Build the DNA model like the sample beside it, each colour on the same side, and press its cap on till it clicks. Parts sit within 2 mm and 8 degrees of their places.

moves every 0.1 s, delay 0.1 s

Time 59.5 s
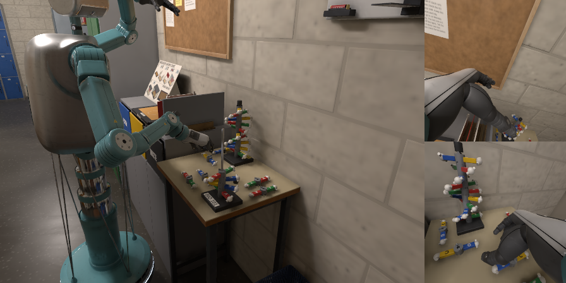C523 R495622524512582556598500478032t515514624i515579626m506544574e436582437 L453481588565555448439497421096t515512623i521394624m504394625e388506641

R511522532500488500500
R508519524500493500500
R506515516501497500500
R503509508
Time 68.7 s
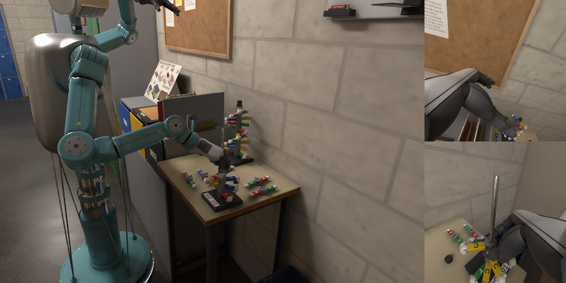C523 R511607464536582545578500437024t515519625i515572626m507544566e410578423 L453481588565555448439497421096t515512623i521394624m504394625e388506641

R501453500500501500500t500495500i500507500m500500506e515485488
R504448503500504500500m499500505e524487492
R506448506500507500500e533488496
R509450510500509500500m500499502e542484499
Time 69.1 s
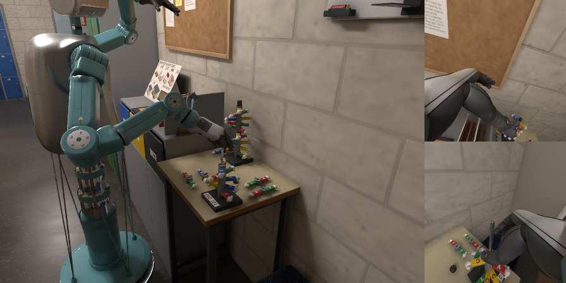C523 R512586465539581543574500433032t515514624i515579626m506544573e419572420 L453481588565555448439497421096t515512623i521394624m504394625e388506641

R513453515500510500500e551478502
R519464523500511500500m500500501e557474508
R524480529500511501500e557470512
R526505527500511500500e543485519
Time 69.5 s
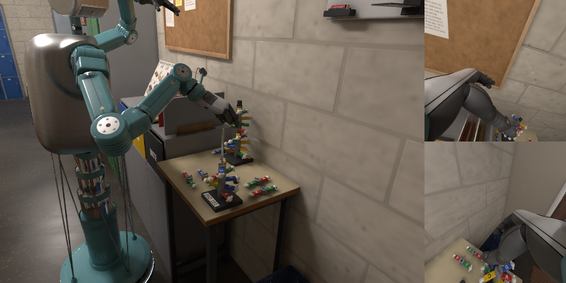C523 R520571474545582536563501422032t515514624i515579626m506543574e442562423 L453481588565555448439497421096t515512623i521394624m504394625e388506641

R524528523500511500500e527509528
R519542522500511500500e515525533
R516546520500510500500e508527533
R514548517500510500500e503526531
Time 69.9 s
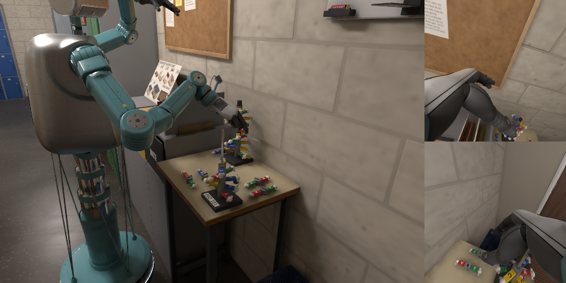C523 R529586482550582528549500413032t515514624i515579626m506544574e450568435 L453481588565555448439497421096t515512623i521394624m504394625e388506641

R513550514500510500500e501524531
R513550513500510499500e500522531
R512550512500511499500e500520532
R511550511500511500500e501518533
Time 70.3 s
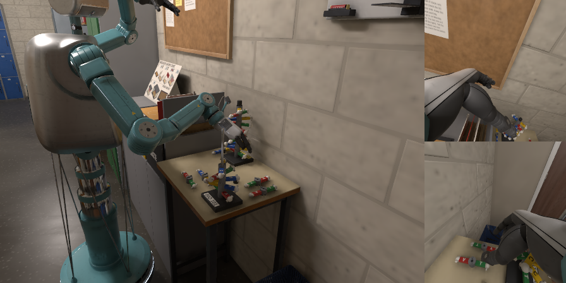C523 R535607487554582520534500406032t515514624i515579626m506544574e451578449 L453481588565555448439497421096t515512623i521394624m504394625e388506641

R511549510500510500500e501515534
R510545508500509500500e501510532
R509538506500507500500
R508530504500504500500
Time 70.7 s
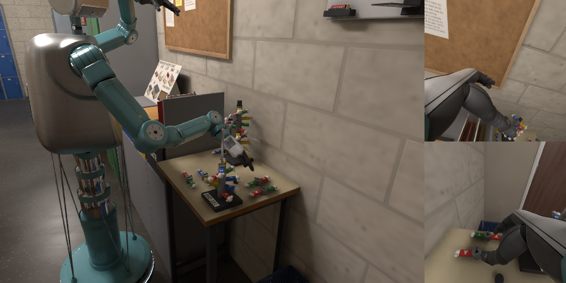C523 R539626491556582513522500402032t515514624i515579626m506544574e452583463 L453481588565555448439497421096t515512623i521394624m504394625e388506641

R507522503
R504511502
R501504501
hold
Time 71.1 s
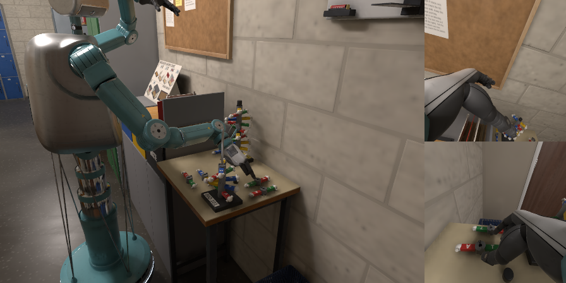C523 R541632492556582512521500402032t515514624i515579626m506544574e452583467 L453481588565555448439497421096t515512623i521394624m504394625e388506641

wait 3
R500500499
R500500498
hold
hold
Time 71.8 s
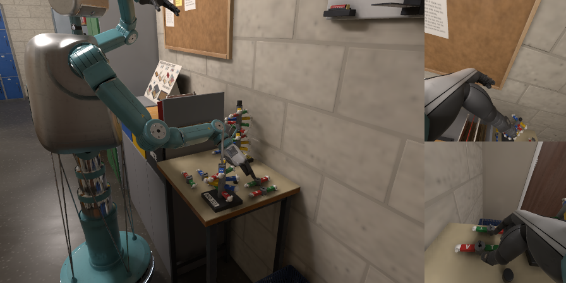C523 R541632491556582512521500402032t515514624i515579626m506544574e452583467 L453481588565555448439497421096t515512623i521394624m504394625e388506641

hold
R507510501t500505500i500495500
R513519503500501500500
R514520504t500505500i500494500
R512517503t500504500i500494500
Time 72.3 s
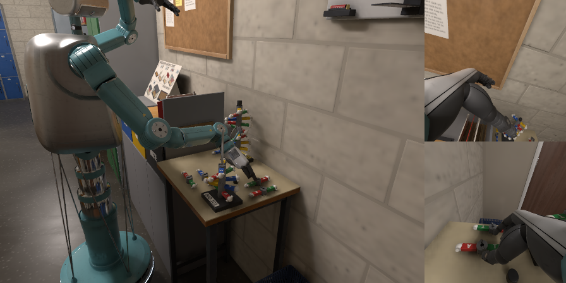C523 R545637492556582511520500402027t515518625i515575626m506544574e454582473 L453481588565555448439497421096t515512623i521394624m504394625e388506641

R509513502t500504500i500494500
R505508501t500504500i500494500
R502504501t500504500i500494500
R501501500t500505500i500494500
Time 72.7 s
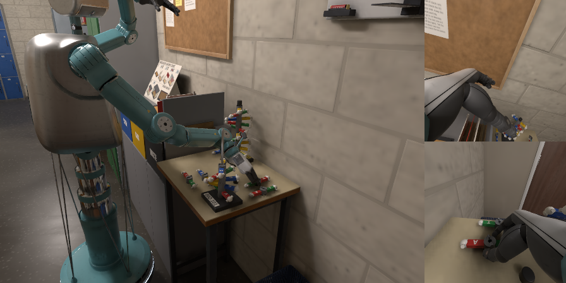C523 R548642493556582511520500402019t515522625i515569626m506544574e456580478 L453481588565555448439497421096t515512623i521394624m504394625e388506641

Rt500505500i500494500
Rt500505500i500493500
Rt500503499i500496499
R500498500t500507498i501492497m500500497
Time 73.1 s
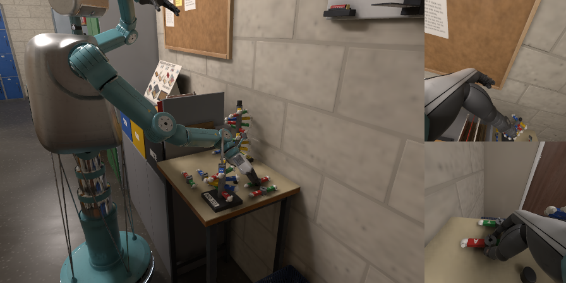C523 R548642493556582511520500402014t515525625i515564627m506544574e456580478 L453481588565555448439497421096t515512623i521394624m504394625e388506641

R500489500
R499477499t500510498i501491498m500500497
R497463497m500500497
R495452495e501497472
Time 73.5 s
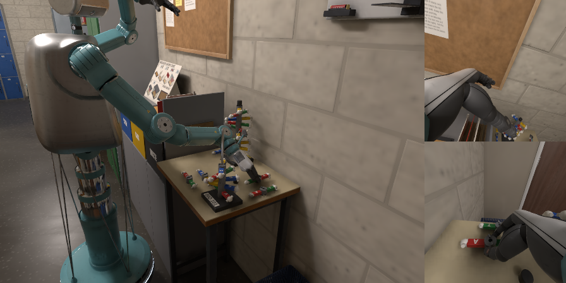C523 R548635493556582511520500402013t515525624i515563626m506544571e456581473 L453481588565555448439497421096t515512623i521394624m504394625e388506641

R493447492m500500497
R490449490500499500500
R490453488500494500500t501509498m500500497
R490459487500488500500
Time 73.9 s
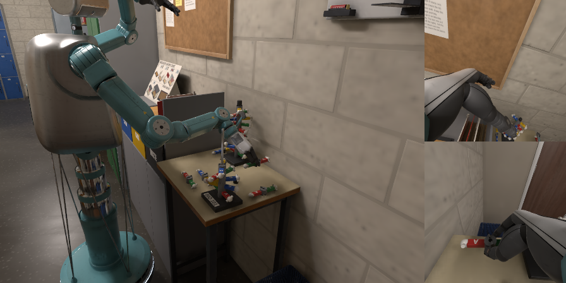C523 R544614489556582512521500402013t515525625i515563626m506544568e456579460 L453481588565555448439497421096t515512623i521394624m504394625e388506641

R491467488500483501500m500500497e494487459
R492474490500481500500e493485459
R493477490500481500500e492483461
R493478490500482500500e491481462
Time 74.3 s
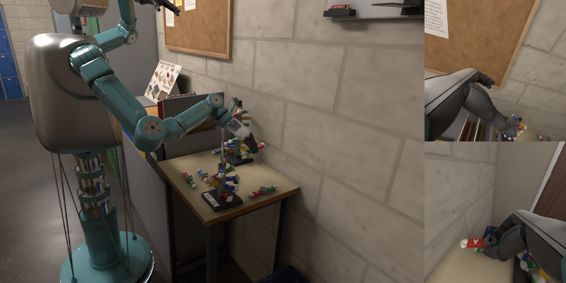C523 R541600485551582526545500411013t515526624i515563626m506544565e452573443 L453481588565555448439497421096t515512623i521394624m504394625e388506641

R492478489500482500500
R491478489500481500500
R492478488500481500500
R491479488500482500500
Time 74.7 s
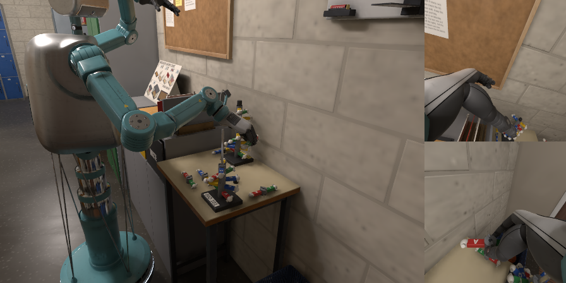C523 R537591481543582538567500426013t515526624i515563626m506544565e448562427 L453481588565555448439497421096t515512623i521394624m504394625e388506641

R491480488500482500500
R490480488500482501500
R490480488500481501500
R490481489501481500500
